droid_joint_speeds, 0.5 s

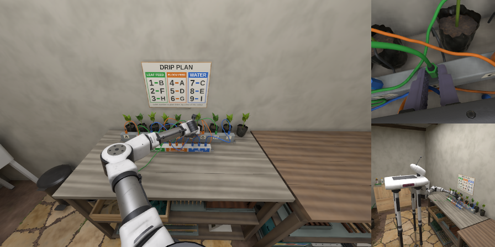R joints -43 91 99 93 -50 -55 -64, 941 -32 892, 71 -2 -71, -2 -100 0, 16. Torso joints 625. Base. Head 0 34. Camera 259 0 1434, 82 0 -57, 0 -100 0

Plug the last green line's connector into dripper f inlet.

[-0.06, 0.05, -0.05, 0.12, -0.04, -0.07, -0.01, 0.76, 0.000, 0.000, 0.000, 0.000, 0.00, 0.00]
